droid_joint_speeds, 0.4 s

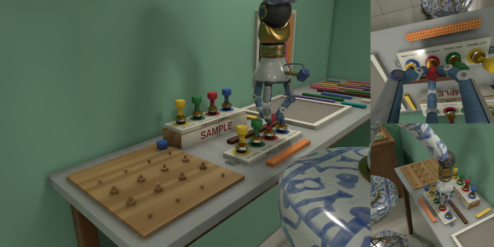R joints 27 25 12 117 -9 38 -70, 444 -122 73, 0 -1 -100, 49 87 -1, 21, tips 0 -19 145, 16 9 146, -16 8 146. Torso joints 528. Base. Camera -80 468 314, 80 -51 -32, -54 -84 -4

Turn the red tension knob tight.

[-0.26, -0.01, -0.31, -0.01, 0.22, 0.01, 1.11, 0.96, 0.000, 0.004, -0.004, -0.006, -0.003, -0.006, 0.004, -0.003, -0.006, 0.000, 0.000, 0.000, 0.000]
